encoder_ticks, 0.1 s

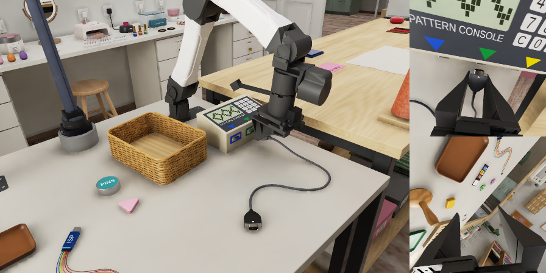R joints -32 -42 144 35 57 14, 291 -324 126, 78 16 -61, 28 78 56, 75. L joints -10 24 97 66 92 -7, 350 363 37, -12 1 -99, -5 100 2, 31. Camera 844 -187 448, -70 52 -49, 61 79 -4
1682,1570,3688,2443,2693,2210,75,1933,2317,3149,2799,3093,1968,31

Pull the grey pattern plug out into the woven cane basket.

1682,1570,3688,2443,2693,2210,75,1937,2311,3121,2597,3076,1970,21
